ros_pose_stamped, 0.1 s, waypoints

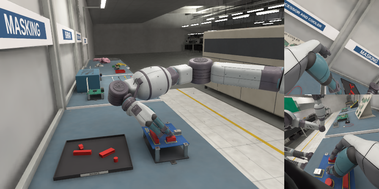R 630 -468 87, -68 25 -69, 33 95 3, 13, tips 22 33 154, 26 79 153, 9 54 93. L 709 42 359, 19 -92 -34, -96 -10 -26, 119, tips 21 14 152, 30 -130 154, 6 -130 154. Base. Camera 1048 144 434, -44 -86 -26, -88 47 -3
right_pose: {position: {x: 0.6305, y: -0.4683, z: 0.0866}, orientation: {x: -0.147, y: -0.908, z: -0.076, w: 0.386}}
right_gripper: {position: 0.0135}
right_thumb: {thumb_x: 0.0218, thumb_y: 0.0328, thumb_z: 0.1536}
right_index: {index_x: 0.0256, index_y: 0.0794, index_z: 0.1532}
right_middle: {middle_x: 0.0089, middle_y: 0.0539, middle_z: 0.0931}
left_pose: {position: {x: 0.7095, y: 0.0420, z: 0.3588}, orientation: {x: 0.554, y: -0.602, z: 0.491, w: 0.298}}
left_gripper: {position: 0.1190}
left_thumb: {thumb_x: 0.0214, thumb_y: 0.0135, thumb_z: 0.1519}
left_index: {index_x: 0.0299, index_y: -0.1296, index_z: 0.1536}
left_middle: {middle_x: 0.0058, middle_y: -0.1301, middle_z: 0.1545}
base: {forward: 0.0000, left: 0.0000, turn_left: 0.000}

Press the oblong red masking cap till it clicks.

right_pose: {position: {x: 0.6290, y: -0.4719, z: 0.0939}, orientation: {x: -0.151, y: -0.910, z: -0.059, w: 0.381}}
right_gripper: {position: 0.0176}
right_thumb: {thumb_x: 0.0220, thumb_y: 0.0327, thumb_z: 0.1536}
right_index: {index_x: 0.0192, index_y: 0.0878, index_z: 0.1560}
right_middle: {middle_x: 0.0089, middle_y: 0.0539, middle_z: 0.0932}
left_pose: {position: {x: 0.7132, y: 0.0390, z: 0.3571}, orientation: {x: 0.556, y: -0.602, z: 0.490, w: 0.298}}
base: {forward: 0.0001, left: 0.0005, turn_left: 0.000}
